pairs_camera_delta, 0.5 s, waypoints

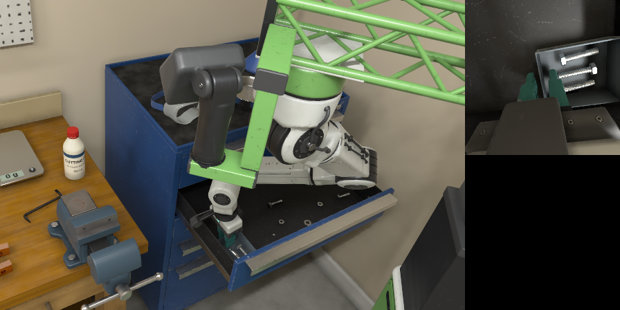R -17 242 1453, 1 69 73, 56 60 -58, 22. Camera 1821, 16 -76 -63

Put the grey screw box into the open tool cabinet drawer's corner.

position x=+10 y=-58 z=-50 grip=+23
